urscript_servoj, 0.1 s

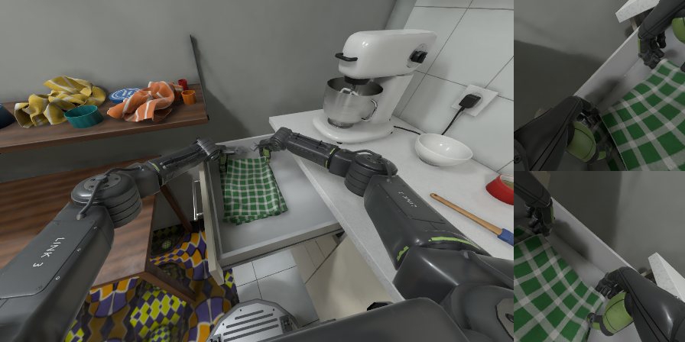R joints 72 26 -82 56 55 -44 33, 701 -183 797, 8 1 -100, 99 13 8, 40, tips 15 19 124, 21 74 125, 4 75 125, -13 75 122, -28 77 109. L joints 79 4 -100 45 58 -39 48, 700 9 798, 11 -3 -99, -97 20 -11, 41, tips 15 -19 124, 21 -75 126, 4 -75 125, -13 -75 122, -28 -76 110. Torso joints 364. Base. Head -12 45. Camera 104 -18 1335, 69 -15 -71, -21 -98 0
servoj([1.2633, 0.4506, -1.4355, 0.9746, 0.9610, -0.7632, 0.5744]) # right
rq_move(148) # right
set_thumb([0.015, 0.019, 0.124]) # right
set_index([0.021, 0.074, 0.125]) # right
set_middle([0.004, 0.075, 0.125]) # right
set_ring([-0.013, 0.075, 0.122]) # right
set_little([-0.028, 0.077, 0.109]) # right
servoj([1.3808, 0.0732, -1.7449, 0.7773, 1.0095, -0.6875, 0.8415]) # left
rq_move(147) # left
set_thumb([0.015, -0.019, 0.124]) # left
set_index([0.021, -0.075, 0.126]) # left
set_middle([0.004, -0.075, 0.125]) # left
set_ring([-0.013, -0.075, 0.122]) # left
set_little([-0.028, -0.076, 0.110]) # left
set_torso([0.364])
set_base([0.000, 0.000, 0.0000])
set_head([-0.2087, 0.7861])

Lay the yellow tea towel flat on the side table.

servoj([1.2666, 0.4713, -1.4308, 1.0144, 0.9387, -0.7645, 0.6014]) # right
rq_move(146) # right
servoj([1.3900, 0.0948, -1.7511, 0.8244, 0.9724, -0.6901, 0.8884]) # left
rq_move(146) # left
set_middle([0.004, -0.076, 0.125]) # left
set_little([-0.028, -0.076, 0.109]) # left
set_head([-0.2105, 0.7856])
